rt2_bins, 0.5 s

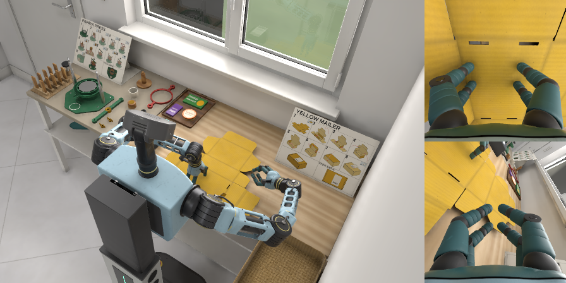R 547 -201 100, 24 90 -36, 59 17 79, 8, tips 19 -12 131, 19 12 131, -19 11 131, -19 -12 131. L 411 48 19, 10 0 -99, 99 0 10, 69, tips 19 43 131, 19 -43 131, -19 -43 131, -19 42 131. Base. Camera -531 -607 1492, 59 36 -72, 55 -84 3

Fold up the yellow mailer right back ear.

0 159 134 99 143 148 105 237 128 128 128 128 128 128 128 128 128 128 128 128 125 128 132 128 83 128 94 128 129 128 128 127 128 128 128 128 128 129 129 128 128 128
